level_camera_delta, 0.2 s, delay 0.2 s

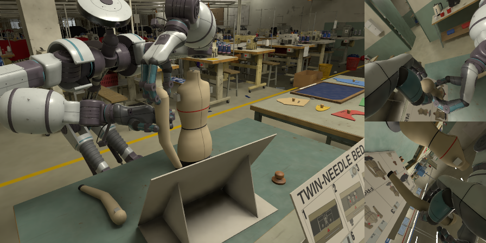R -71 287 680, 68 -3 -73, 73 0 68, 33, tips 21 30 153, 29 82 154, 6 85 154. L -69 189 676, 1 100 0, 46 -1 89, 55, tips 21 -20 153, 30 -96 155, 6 -95 155. Base. Camera 593, -1 38 93, 100 3 0

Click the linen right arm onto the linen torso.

R500500500500500500485t503533490i500477492m501487496 L501513500500500500486t500494500i500510500m500508500 B500500500
